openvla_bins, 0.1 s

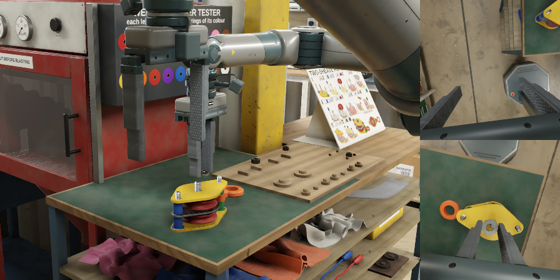R -19 65 1161, 0 97 25, -58 20 -79, 35. L -60 2 762, -1 97 25, 58 -19 79, 128. Base. Camera 474, 2 -97 -25

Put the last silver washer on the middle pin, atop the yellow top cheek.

128 128 128 128 128 128 53 128 128 128 128 128 128 255 128 128 128
